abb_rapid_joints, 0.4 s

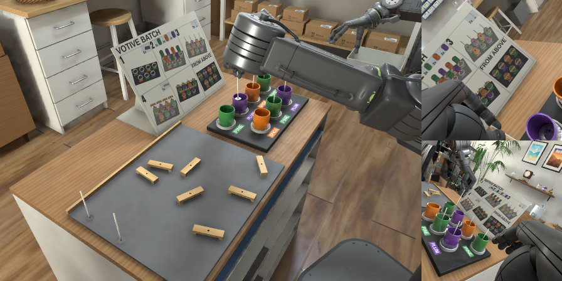R joints 82 72 -84 93 138 -52 -46, 520 -257 187, -3 44 -90, 59 73 34, 81, tips 13 -10 103, 18 89 104, 3 90 105, -11 90 102, -24 88 86. L joints 113 41 -118 101 69 -61 74, 592 178 175, -1 1 -100, -99 -11 1, 0, tips 13 -31 104, 14 -45 106, 6 -36 61, -8 -34 54, -18 -33 49. Torso joints 634. Base. Camera -129 807 662, 63 -46 -62, -59 -81 1
T_ROB_R: MoveAbsJ [82.1,71.5,-84.3,93.4,138.4,-51.9,-45.8], vmax, fine, tool0;
T_ROB_R: g_MoveTo 80.6;
T_ROB_R: Set_thumb [12.5,-10.4,103.3];
T_ROB_R: Set_index [17.7,89.0,104.3];
T_ROB_R: Set_middle [3.3,89.6,105.3];
T_ROB_R: Set_ring [-10.5,89.9,102.2];
T_ROB_R: Set_little [-23.6,87.9,85.8];
T_ROB_L: MoveAbsJ [113.2,41.2,-117.7,101.3,68.5,-60.8,74.0], vmax, fine, tool0;
T_ROB_L: g_MoveTo 0.0;
T_ROB_L: Set_thumb [12.9,-31.3,104.2];
T_ROB_L: Set_index [13.7,-44.9,105.9];
T_ROB_L: Set_middle [5.5,-36.3,61.1];
T_ROB_L: Set_ring [-8.2,-33.6,53.8];
T_ROB_L: Set_little [-18.3,-33.0,49.0];
Set_torso [634.4];
Set_base [0.0,0.0,0.0];

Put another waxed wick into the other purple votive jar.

T_ROB_R: MoveAbsJ [82.1,71.6,-84.3,93.5,138.5,-51.9,-45.8], vmax, fine, tool0;
T_ROB_R: Set_index [17.8,89.0,104.3];
T_ROB_L: MoveAbsJ [111.5,35.5,-116.1,96.5,69.2,-61.1,75.2], vmax, fine, tool0;
T_ROB_L: g_MoveTo 0.5;
T_ROB_L: Set_thumb [12.7,-32.5,103.6];
T_ROB_L: Set_index [13.8,-43.5,105.5];
T_ROB_L: Set_middle [5.5,-36.3,61.7];
T_ROB_L: Set_ring [-8.2,-33.6,53.7];
T_ROB_L: Set_little [-18.1,-33.0,48.9];
Set_base [-0.1,0.1,0.0];
